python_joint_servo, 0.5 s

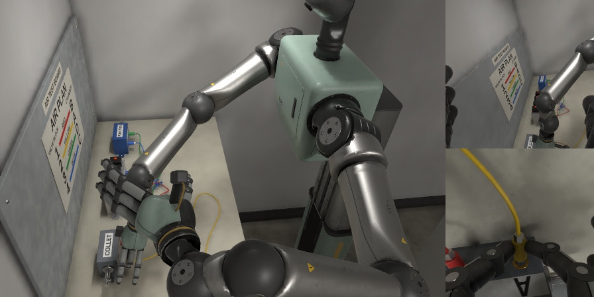R joints 66 -15 -95 37 -57 -23 46, 612 133 930, 26 9 -96, 1 100 9, 8, tips 0 -14 144, 23 77 145, 0 12 146, -23 79 145. L joints 27 79 2 93 -59 62 131, 510 360 1484, 28 -96 -10, -91 -23 -34, 126, tips 0 76 145, 23 -74 147, 0 -74 147, -23 -74 147. Torso joints 937. Base. Camera 472 839 1939, -15 -76 -63, -99 15 5
right.servo_j([1.160, -0.256, -1.650, 0.640, -0.998, -0.394, 0.808])
right.gripper.move(0.008)
right.move_thumb(0.000, -0.014, 0.144)
right.move_index(0.023, 0.077, 0.145)
right.move_middle(0.000, 0.012, 0.146)
right.move_ring(-0.023, 0.079, 0.145)
left.servo_j([0.480, 1.380, 0.041, 1.631, -1.036, 1.083, 2.280])
left.gripper.move(0.126)
left.move_thumb(0.000, 0.076, 0.145)
left.move_index(0.023, -0.074, 0.147)
left.move_middle(0.000, -0.074, 0.147)
left.move_ring(-0.023, -0.074, 0.147)
torso.move(0.937)
base.move(0.000, 0.000, 0.000)

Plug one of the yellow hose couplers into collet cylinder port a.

right.servo_j([1.160, -0.267, -1.651, 0.612, -0.992, -0.385, 0.796])
right.gripper.move(0.000)
right.move_thumb(0.000, -0.001, 0.138)
right.move_middle(0.000, -0.009, 0.136)
left.servo_j([0.484, 1.380, 0.034, 1.630, -1.033, 1.083, 2.280])
